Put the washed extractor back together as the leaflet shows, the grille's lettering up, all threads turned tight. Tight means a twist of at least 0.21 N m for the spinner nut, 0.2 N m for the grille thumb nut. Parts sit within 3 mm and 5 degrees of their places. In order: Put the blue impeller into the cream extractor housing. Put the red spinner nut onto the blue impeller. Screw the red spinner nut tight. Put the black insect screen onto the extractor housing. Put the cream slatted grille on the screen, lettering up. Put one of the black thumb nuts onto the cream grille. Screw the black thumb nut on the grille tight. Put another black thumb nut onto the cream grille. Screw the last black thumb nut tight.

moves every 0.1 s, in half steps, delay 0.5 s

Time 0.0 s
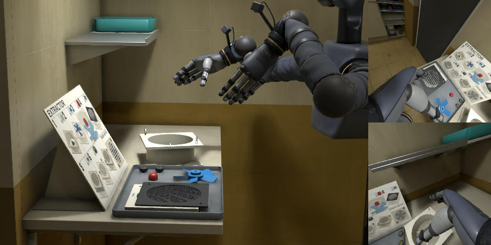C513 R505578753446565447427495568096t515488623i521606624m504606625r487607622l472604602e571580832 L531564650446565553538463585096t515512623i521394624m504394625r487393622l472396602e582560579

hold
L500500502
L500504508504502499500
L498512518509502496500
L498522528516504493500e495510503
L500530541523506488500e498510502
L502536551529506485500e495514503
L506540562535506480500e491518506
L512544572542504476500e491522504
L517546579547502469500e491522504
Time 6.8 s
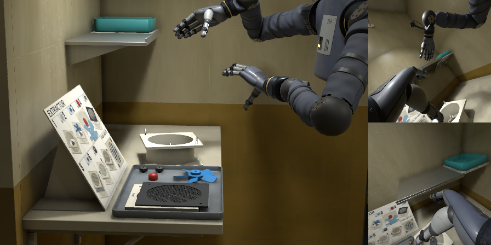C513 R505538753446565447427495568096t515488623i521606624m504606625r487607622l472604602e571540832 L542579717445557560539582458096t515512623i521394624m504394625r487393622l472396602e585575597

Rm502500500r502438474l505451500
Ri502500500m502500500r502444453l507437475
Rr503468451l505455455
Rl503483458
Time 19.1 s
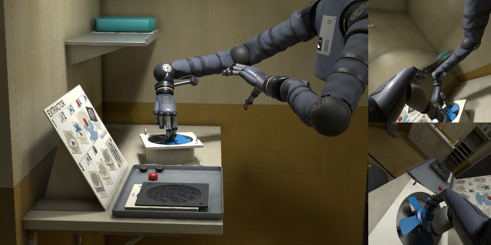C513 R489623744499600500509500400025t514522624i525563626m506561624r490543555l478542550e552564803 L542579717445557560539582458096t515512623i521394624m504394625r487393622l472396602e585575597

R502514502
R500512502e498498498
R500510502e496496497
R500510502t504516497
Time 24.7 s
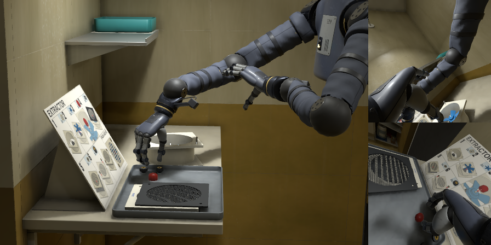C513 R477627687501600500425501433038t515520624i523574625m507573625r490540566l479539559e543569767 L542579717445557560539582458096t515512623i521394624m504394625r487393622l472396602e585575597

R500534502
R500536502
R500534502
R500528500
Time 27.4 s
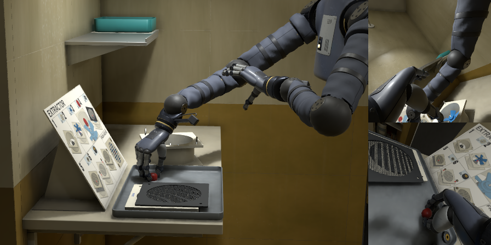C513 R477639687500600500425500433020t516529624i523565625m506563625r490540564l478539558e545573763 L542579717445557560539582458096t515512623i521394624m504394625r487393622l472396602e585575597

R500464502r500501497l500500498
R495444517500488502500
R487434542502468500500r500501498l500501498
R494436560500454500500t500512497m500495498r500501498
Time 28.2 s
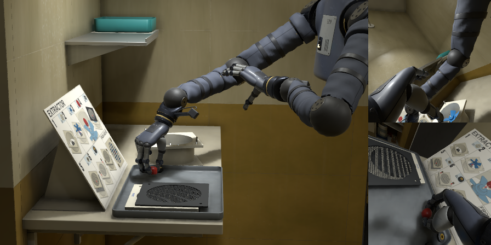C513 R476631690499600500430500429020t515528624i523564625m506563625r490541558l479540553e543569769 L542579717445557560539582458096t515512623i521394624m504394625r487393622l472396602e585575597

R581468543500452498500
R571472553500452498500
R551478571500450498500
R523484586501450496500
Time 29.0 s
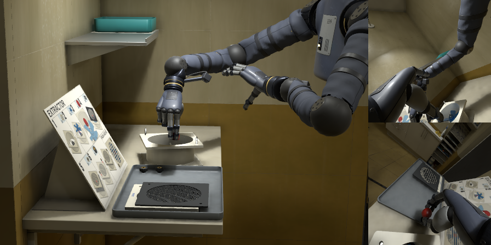C513 R496612714498600500496500400019t515529624i523564625m506563625r490543556l478542551e548562798 L542579717445557560539582458096t515512623i521394624m504394625r487393622l472396602e585575597

R473500562500476500500
R484502538500486500500
Rt500510497i500494498m500495498
R500500502502498500500
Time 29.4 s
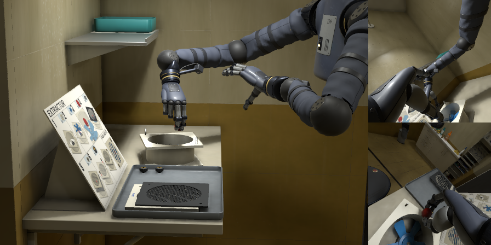C513 R494610733499600500528500404019t515529624i523564625m506563625r490543556l478542551e547558801 L542579717445557560539582458096t515512623i521394624m504394625r487393622l472396602e585575597

hold
hold
R500514500
R500530500
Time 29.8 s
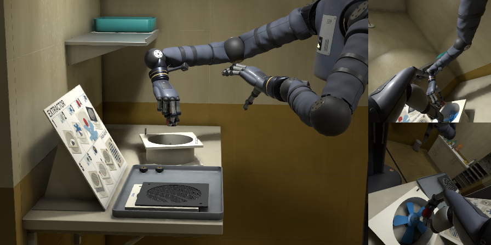C513 R489610745500600499542499409019t515529624i523564625m506563625r490543556l478542551e546557799 L542579717445557560539582458096t515512623i521394624m504394625r487393622l472396602e585575597

R500544502e500510490
R500548502e500510490
R500544500
R502532498
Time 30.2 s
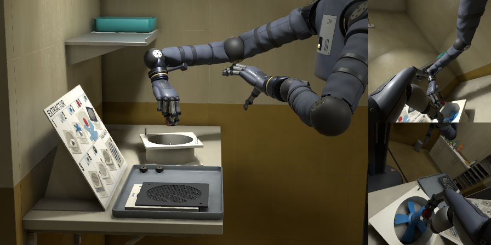C513 R489610745499600500543500410020t515528624i524564625m506563625r490543556l478542551e546557799 L542579717445557560539582458096t515512623i521394624m504394625r487393622l472396602e585575597

R500516500
hold
hold
hold
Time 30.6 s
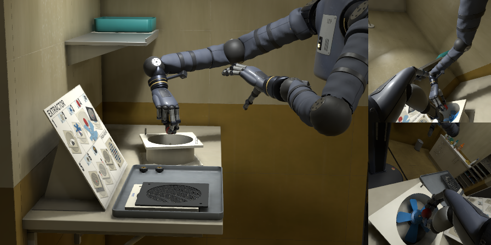C513 R489620745500600500543500410020t515528624i524564625m506563625r490543556l478542551e546559796 L542579717445557560539582458096t515512623i521394624m504394625r487393622l472396602e585575597

R500502500
R500506500
R500510500
R500512500
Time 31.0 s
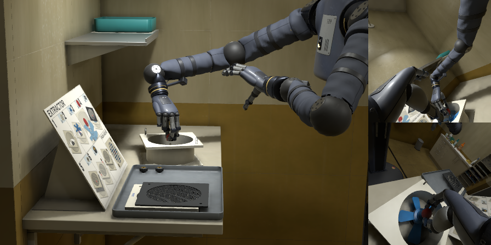C513 R489623745499600500543500409020t515528624i524564625m506563625r490543556l478542551e546560795 L542579717445557560539582458096t515512623i521394624m504394625r487393622l472396602e585575597

R500512500
R502512500t502511498m500496499
R502512500
R500514500i498494499
R500512500t501511497
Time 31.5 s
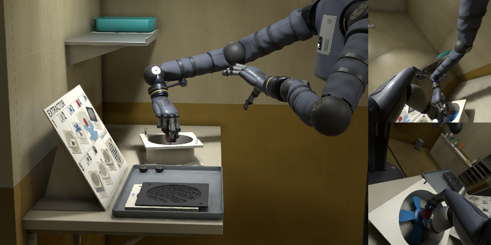C513 R489625745499600500542500409020t515528624i524564625m506563625r490543556l478542551e546561795 L542579717445557560539582458096t515512623i521394624m504394625r487393622l472396602e585575597

hold
R500500500t501513496i499493498m499494498
hold
hold
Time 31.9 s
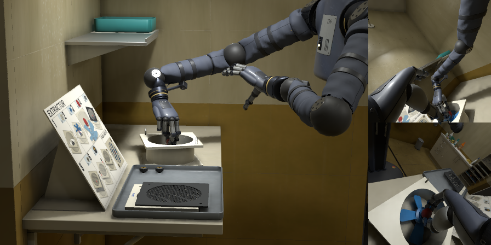C513 R489627745499600500543500409020t515529624i524564625m507563625r490543556l478542551e546562793 L542579717445557560539582458096t515512623i521394624m504394625r487393622l472396602e585575597

hold
hold
hold
Lt502499500i500499499
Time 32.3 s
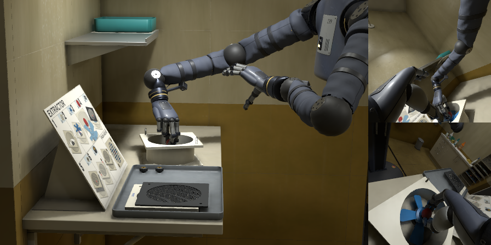C513 R489627745499600500543500410020t515529624i523564625m506563625r490543556l478542551e546562793 L542579717445557560539582458096t515512623i521394624m504394625r487393622l472396602e585575597

Lt527482502i501494497m500494499r500498500
Lt554452492i503477488m500480496r499489496l498497498
Lt557424473i504470481m500466487r497475488l495493495
Lt526411455i504473480m500466484r496471483l491486489
Lt490426458m500477485l490484485
Lt478456473m501489491r498489491l493488488
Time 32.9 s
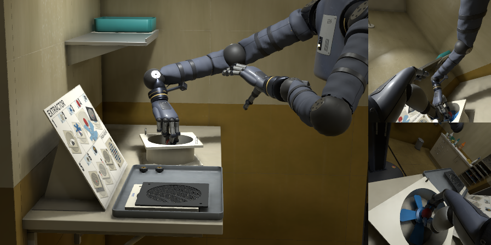C513 R489627745499600500543500410020t515529624i523564625m506563625r490543556l478542551e546562793 L542579717445557560539582458096t521509624i521393623m504393625r487393622l472396602e585575597

Li501496495m501493492r499494493l497495494
Lt491495499i501497496r499495494l498497496
R500500502 L497506505499498496500t496498500r499496495l499496495
L493524517496494487500l499496495
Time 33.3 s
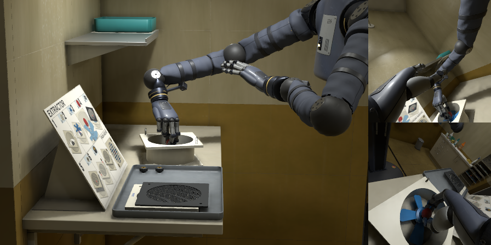C513 R489627745499600500543500410020t515529624i523564625m506563625r490543556l478542551e546562793 L542579717445557560539582458042t574414584i526361602m504354610r484363606l464384593e585575597

L490544531494488478500t502501500
L485560544492482470500t502501500
L484570550491480465500t501500500e468534577
L484574548487478463500t499499500e470532580
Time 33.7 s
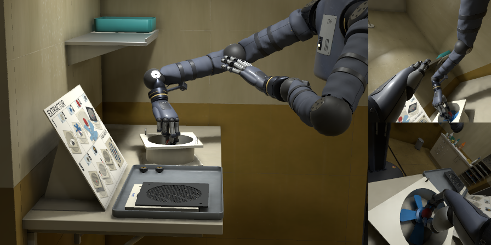C513 R489627745499600500543500410020t515529624i523564625m506563625r490543556l478542551e546562793 L542580717445558560540581458029t556396575i527357598m505347602r483356599l461381590e585575598

L484574542485476464500e478530581
Rt502514496i499492497m500494497 L486574538484476466500t501500500e484528580
Rt502516496i499491498m500493497 L487574534482476466500t499500500e488524579
L488574530480476465500e493522578
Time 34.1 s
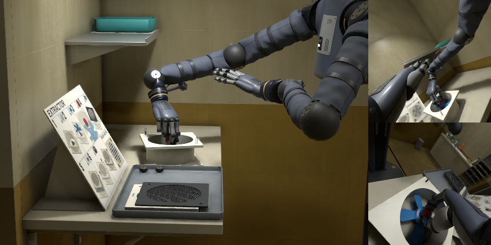C513 R489627745499600500543500410020t515529624i523564625m506563625r490543556l478542551e546562793 L539592725452572551560569460030t557397575i527357597m505347602r482355597l461380589e579581610

Ri499491497 L489576526480476467500e497518575
R502500500 L491578523479478471500t498499500e500516571
L493572517482480476500t501500500e504514560
L496560509489488484500t501500500e506510540
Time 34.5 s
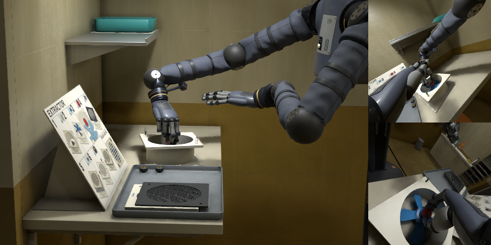C513 R489627745499600500543500410019t515529624i524564625m506563625r490543556l478542551e546562793 L536609733466587534582545466030t558397574i527357597m505347602r482355597l461380588e575587627

L499548504493494493500e508506520
L500540500e509506508
L500532500t499500500
L500526500m499500500
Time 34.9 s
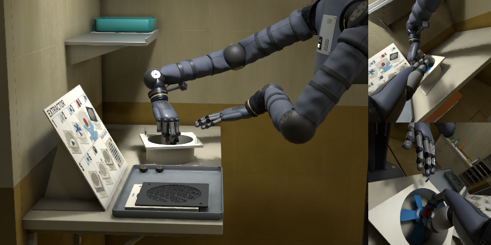C513 R489627745499600500542500409019t515529624i524564625m506563625r490543556l478542551e546562794 L535626737482597517595521476029t555396575i527357597m505347602r482355597l461379588e575591642

L500524498m499502503
L500520498m499504505r500503504l499498497
hold
Lm499505507
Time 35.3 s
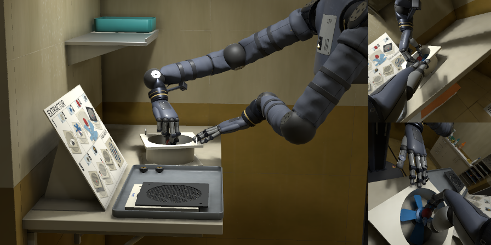C513 R489627745499600500542500409019t514529624i524564625m506563625r490543556l478542551e546562794 L535634738484598514596518478030t556396575i527357597m505345599r482353595l461379588e576592645

Lr501505506l499499498
R500500500500510498500 Lm499504506l499499497
R500500502500532498500 Lm499507508r501506507l499499497
R500500502500558500500t504516495 Lr501506507l499499497
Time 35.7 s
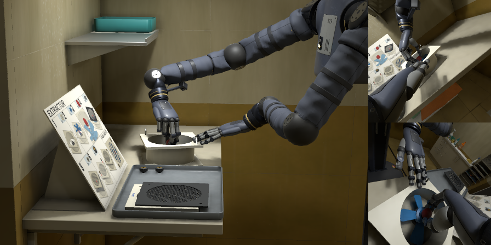C513 R489627745499600500542500409019t514529624i524564625m506563625r490543556l478542551e546562793 L535636738481597514595521479032t556396574i527356596m505343597r482352594l461378586e577593645

R500502502500582500500 Lm499507508r501507508l499499496
R500500502498594500500 Lm499507509r501508508
R502500502498592502500e552500566 Lr501508509l499499496
R502502500498586502500 Lm499509510r501508509l500500501
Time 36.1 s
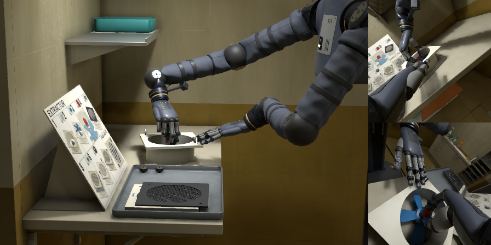C513 R489627745500600500533501406019t514529624i524564625m506563625r490543556l478542551e548563796 L535636738481597514595522479032t556396574i527356596m504343598r482352594l460377586e577593645

R502502498498584500500e548526526 Li499500501m499509510l500499501
R502500500498586500500e550552504 Lm499509510r501509510l501500502
R502500500500588500500 Li499500500m499509509l501501502
R500502500500588500500 Li500501500r501509510
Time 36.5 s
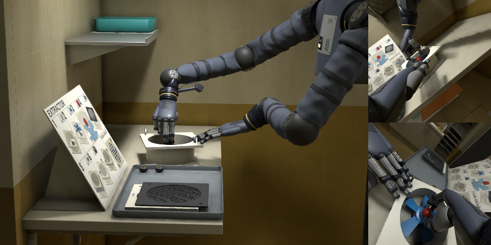C513 R489627745500600501471501404019t515530624i524564625m506563625r490543556l478542551e558565810 L534635738481597515595522479031t556396574i527357597m504344599r482353595l459377582e577593645

R500502498500590502500 Lr501509510
R500500498500596502500 Li501499498m499509509r501509510
R500500498500600500500 Lr501509509
R498500498500602500500 Li501498497m499509509
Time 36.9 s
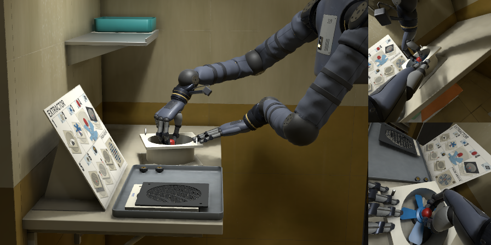C513 R489627745500600501420501439019t515530624i524565625m506563625r490543556l478542551e567572813 L534635738480597515595523479031t556396574i526356597m504345600r482354596l460376584e577593645

R498502498502602500500 Li501498496m499509510r501509509
R498500498502604500500 Li501498496
R498500498500594500500 Li501498496m499510510r501509509
R498500500500562500500 Li501498495
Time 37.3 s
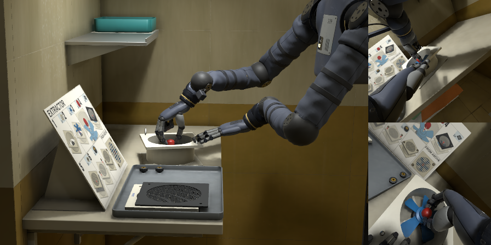C513 R490628745500600500400500504019t516530624i524565625m506563625r490543556l478542551e570583803 L534635738480597515595523479030t556396574i526358599m504346600r482354597l460377585e577593645

R498500500502534498500 Lm499510510
R498500500502524498500 Li500499497r501510509
R498500500500522500500 Li499500500m499510511r501510510
R498500500500520500500e491496486 Li499500502
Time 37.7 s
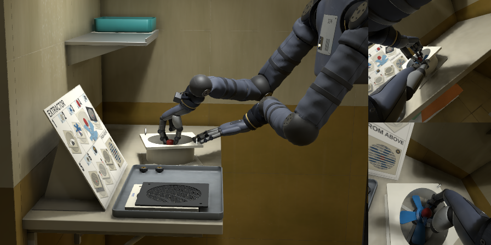C513 R490628745500600500428500569019t516529624i524564625m506563625r490543556l478542551e567590783 L534635738480597515595523479030t556396574i527358599m504346601r482355597l460377585e577593645

R498500500500516500500 Lm499511511r502510511
R498500500500510500500 Lr502510510
Li500501501
Lm499511511
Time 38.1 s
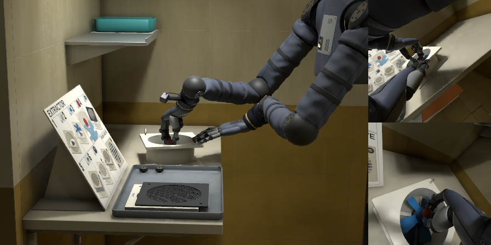C513 R490628745500600500444500583019t516529624i524564625m506563625r490543556l478542551e565590776 L534635738480597515595523479031t556396574i527356595m504346601r482355597l460377585e577593645

hold
Rt501510497i498494498m500495498
Rt500502500i500498500m500499500
R498500502500498500500t500499500i500501500m500501500
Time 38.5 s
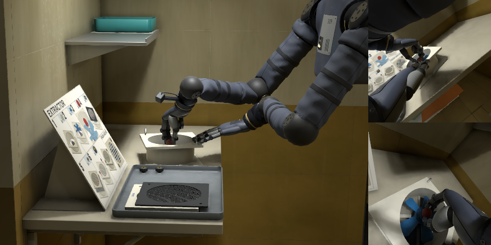C513 R490628745500600500451500587019t516529624i524564625m506563625r490543556l478542551e564590774 L534635738480597515595523479030t556396574i526357597m504346601r482355597l460377585e577593645

R498500502500494500500t500498500i501502500m500502500
R500502500500488500500t500497500i500504500m500504500
R500502500500474500500t500495500i500506500m500507500r500499501l500500501 Lr501509510
R500502502500456500500t500494500i500506500m500508500r500498504l500498504
R499502504500434500500l500499503 Lm499512512
R500502502500418498500r500499507l501498505 Lr501508509
R500502502500410498500i499501500r500499505l501500503e520474592
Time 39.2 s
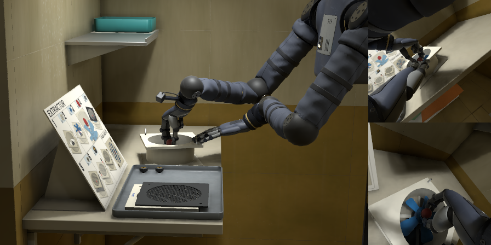C513 R490627745500600500447500585025t515527624i524567625m506565625r490543556l478542551e564590775 L534635738480597515595523479030t556396574i526357597m505346601r483355597l460377585e577593645

R498502502498410500500r500500504l500500503 Lr501510510
R498500502498410500500r500500502l500500502
R500500502498410500500r500500502 Lr501509508
R498500502498410500500 Lr501507507
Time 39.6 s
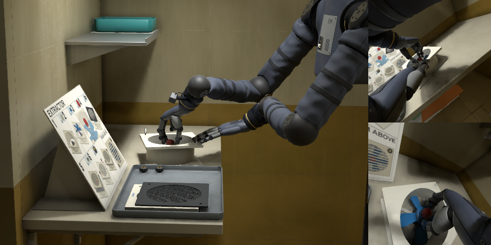C513 R490628745500600501415500553037t515521624i524573625m506573625r490541560l478540554e568589788 L534635738480597515595523479030t556396574i526357597m505346601r482355598l460377585e577593645

R498502502498410500500l501500501 Lr501508507
R497502504498412500500r500500501 Lm499512512r501509508
R495500503498414500500e468444526
R495500503498418500500l500499501 Lr501510509
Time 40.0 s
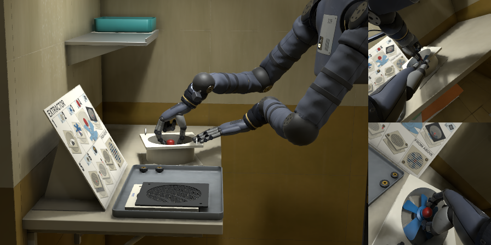C513 R490628745500600502401500489038t515521624i523573625m506573625r490541565l478540558e571581805 L534635738480597515595523479030t556396574i526357597m505347602r482355598l460377585e577593645

R493500505498418500500 Lr501510510
R496500501498416498500 Lr501511510
R496498499498412498500
R496500497498410500500
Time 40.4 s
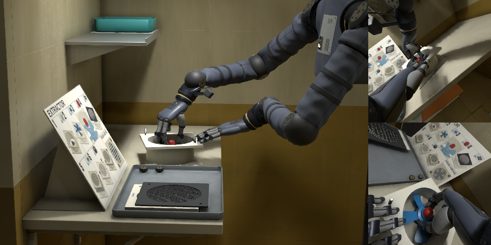C513 R490628745500600502428501431038t515521624i523573625m506573625r490540566l479540559e567570813 L534635738480597515595523479030t556396574i526357597m504346602r482355597l460377585e577593645

R496500499498410500500 Lr502510510
R496500499500422500500
R498500500500440500500
R498500500500464500500
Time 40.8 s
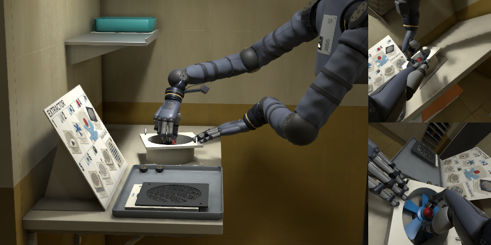C513 R490628746500600501481501402038t515521624i523573625m506573625r490540566l478539560e558567808 L534635738480597515595523479030t556396574i526357597m504346602r482356598l460377585e577593645

R498500502 Lm499513511r501510510
hold
Lr501509510
Lm498513512
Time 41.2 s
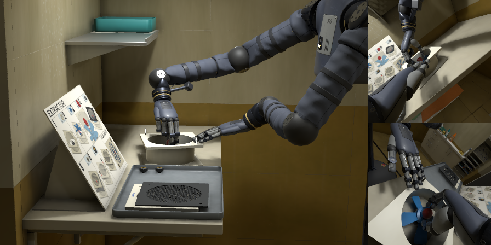C513 R489628745499600499537500407038t515521624i523573625m506573625r490540566l478539560e548565795 L534635738480597515595523479030t556396574i526357597m505347602r483356598l460377585e577593645

Lm499514513r501509509
R498502500 Lr501508508
R498504502
hold
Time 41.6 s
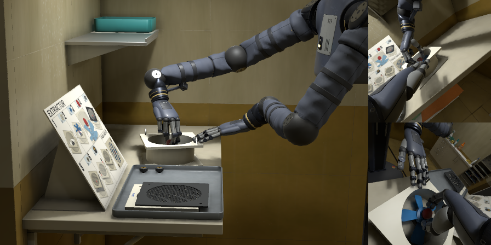C513 R489627745499600499542500409038t515521624i523573625m506573625r490540566l478539560e547564793 L534635738480597515595523479030t556396574i526357597m504347602r482356598l460377585e577593645

hold
R498502500 Lm499514513
hold
Rt500505500i500496500m500495500 Lm499514514
hold
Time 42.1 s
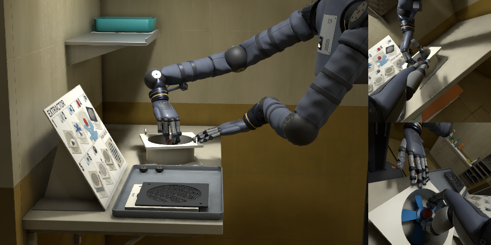C513 R489628745499600499542500409038t515521624i523573625m506573625r490540566l478539560e547564793 L534635738480597515595523479029t556396574i526357597m504347602r482355598l460377585e577593645

Rm500495500 Lm498513513
Rt500504500i500496500m500495500 Lm499512512
Rt500504500i500496500m500495500
Rm500495500
Rt500504500i500496500m500500499 Lm499512512r501508507
Rt500499500i500496500m500501499
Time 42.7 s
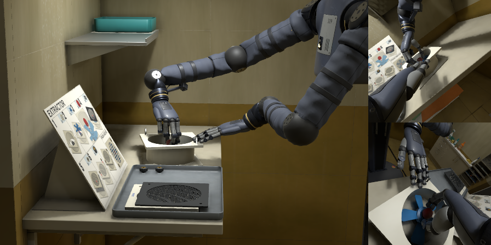C513 R489628745499600499542500409030t515525624i523570625m506569625r490540566l478539560e547564793 L534635738480597515595523479030t556396574i526357597m504347602r482355598l460377585e577593645

hold
Rt500506498i500499499m500495499r500500499 Lm499511511r501508508
Rt501512497i499496498m500493498r500500497l501500497
Rt500509498i500498499m500495499
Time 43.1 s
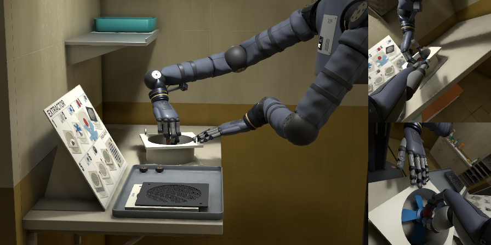C513 R489628745499600499542500409023t515528625i523566625m506565626r490540566l478539560e547564793 L534635738480597515595523479030t556396574i526357597m504346602r482355598l460377585e577593645

R498500502500512498500t500509498i499496499m500495499r500500497
R498500502500534498500t500510497i499495499m500494498r500500497l501501497
R498502502500560500500t501511497m500493498
R500502502500582502500r500500497e555512574 Lr501508509
R500502502500594502500t501512497i499494499r500500497l500500498
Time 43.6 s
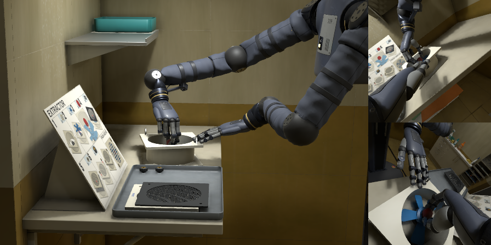C513 R489628745499600499542500409021t516529624i523565625m506565625r490540564l479539557e547564793 L534635738480597515595523479030t556396574i526357597m504346602r482355597l460377585e577593645

R500502502500594500500t501514496i499493498m499492497l500500498
R500502502498588500500t501515496m499490497r500501497l500500498e549512542 Lm499512511r502509509
R498502502500586500500m499490496l500501498e547528522
R498502502500586500500
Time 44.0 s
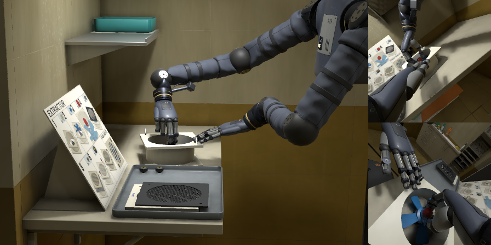C513 R489628745500600500503500400020t515530624i523565625m507565625r490540561l479540555e554567803 L534635738480597515595523479030t556396574i526357597m504346602r482355597l460377585e577593645

R498502502500586500500r500501499e534538495 Lm499513511
R498502502500590500500 Lr501508509
R498502502500594500500r500501499l500501499 Lm499513512
R498502502502598500500 Lm499511511
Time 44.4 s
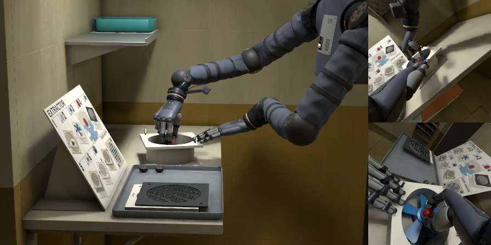C513 R490628745500600500441500419020t515530624i523564625m506565625r490541558l479540552e565570813 L534635738480597515595523479030t556396574i526357597m504347602r483355598l460377585e577593645

R498502502502600500500 Lr501510510
R498502502502602500500 Lr501511510
R498502502500602500500 Lm499512512
R498502500500602500500e471522400 Lr500509508
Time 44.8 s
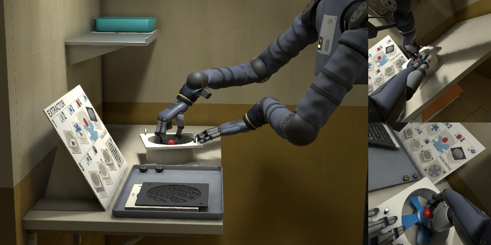C513 R490628745500600500404500472020t515530624i523564625m506565625r490542557l478541551e571579808 L534635738480597515595523479030t556396574i526357597m505347601r483355598l460377585e577593645

R498502500502592498500 Lm498512512r500508508
R498502500502574498500 Lm498513512
R500502500502550498500 Lm498512512
R500502500500524498500 Lr500508508
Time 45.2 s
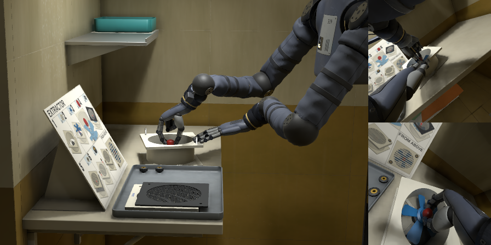C513 R490628745500600499411500545020t515530624i523564625m506565625r490542556l478542551e570589790 L534635738480597515595523479030t556396574i526357597m505347602r483356598l460377585e577593645

Lm499512512
R500502500500498500500
hold
Rt500508498i500497499m500495498
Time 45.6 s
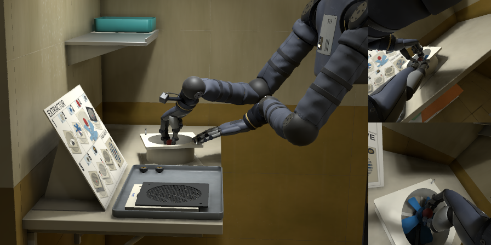C513 R489628744500600500448500585019t515530624i523564625m506565625r490542556l478542551e565591774 L534635738480597515595523479030t556396574i526357597m504347602r482355598l460377585e577593645

Rt499500500i500499500m500499500
R500502502500496500500t500498500i500502500m500501500 Lr501507507
R500502502500492500500t500497500i500503500m500503500
R500502500500482498500t500497500i500504500m500504500
